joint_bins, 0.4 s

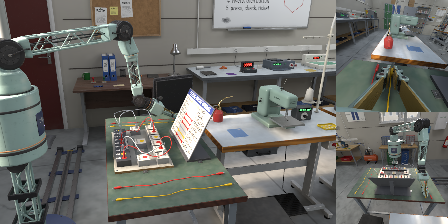R joints -30 79 91 -146 52 -6, 984 388 825, 87 0 -50, 0 -100 0, 9. Torso joints 346. Base. Camera 489 -1459 1556, 20 92 -34, 98 -21 0

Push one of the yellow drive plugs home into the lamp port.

128 123 132 130 127 128 1 128 128 128 128
